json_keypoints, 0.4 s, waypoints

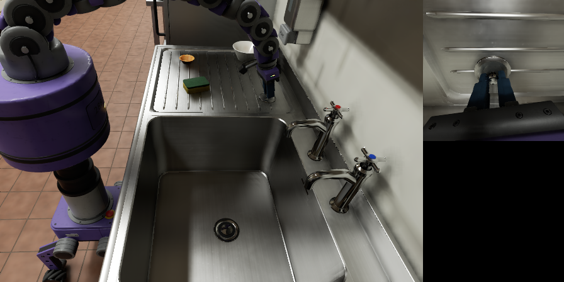R 768 155 921, 28 6 -96, -20 98 0, 19. Base. Camera 460 -706 1472, 8 73 -68, 100 -6 5
{"arm": {"points": [734.4, 148.8, 1036.1, 771.6, 136.1, 921.0, 763.7, 174.7, 921.0]}, "base": [0.0, 0.0, 0.000]}

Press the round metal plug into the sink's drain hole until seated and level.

{"arm": {"points": [721.3, 139.6, 1071.5, 756.2, 135.9, 956.3, 752.1, 155.7, 956.2]}, "base": [0.0, -0.5, 0.000]}
